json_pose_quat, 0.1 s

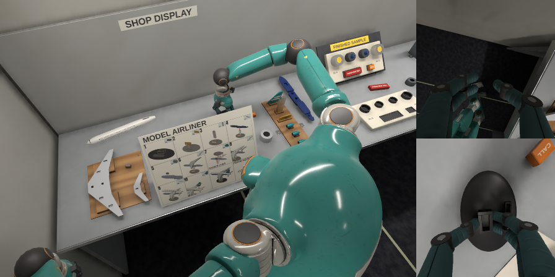R 488 -248 36, -6 -1 -100, -99 -10 6, 18, tips 0 -18 145, 12 17 146, -12 17 146. L 359 575 101, -5 2 -100, 94 -33 -6, 25, tips 0 22 145, 12 -21 147, -12 -21 147. Base. Camera -3 392 930, 41 -44 -80, -76 -65 -3
{"right": {"position": [0.488, -0.248, 0.036], "rotation": [0.026, 0.742, -0.670, -0.017], "gripper": 0.018, "thumb": [0.000, -0.018, 0.145], "index": [0.012, 0.017, 0.146], "middle": [-0.012, 0.017, 0.146]}, "left": {"position": [0.359, 0.575, 0.101], "rotation": [0.024, -0.816, -0.577, 0.015], "gripper": 0.025, "thumb": [0.000, 0.022, 0.145], "index": [0.012, -0.021, 0.147], "middle": [-0.012, -0.021, 0.147]}, "base": [0.000, 0.000, 0.000]}

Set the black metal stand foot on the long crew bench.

{"right": {"position": [0.489, -0.249, 0.034], "gripper": 0.003, "thumb": [0.000, 0.016, 0.126], "index": [0.012, -0.013, 0.131], "middle": [-0.012, -0.013, 0.131]}, "left": {"position": [0.358, 0.575, 0.101], "thumb": [0.000, 0.022, 0.146]}}
